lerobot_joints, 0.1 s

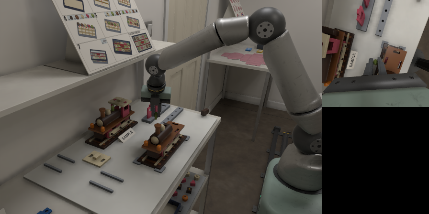R joints -17 27 -12 95 -11 54 81, 587 20 129, 10 -24 -97, -93 -38 0, 13. Torso joints 454. Base. Camera 165 837 591, 40 -81 -43, -89 -46 4
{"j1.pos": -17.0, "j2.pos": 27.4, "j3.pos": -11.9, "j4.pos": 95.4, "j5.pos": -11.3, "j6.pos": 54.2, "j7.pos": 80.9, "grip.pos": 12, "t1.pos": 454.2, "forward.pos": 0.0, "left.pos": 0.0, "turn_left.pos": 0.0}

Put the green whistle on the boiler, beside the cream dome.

{"j1.pos": -20.2, "j2.pos": 21.4, "j3.pos": -11.1, "j4.pos": 101.2, "j5.pos": -12.7, "j6.pos": 54.5, "j7.pos": 81.5, "grip.pos": 8, "t1.pos": 454.1, "forward.pos": 0.0, "left.pos": 0.0, "turn_left.pos": 0.0}
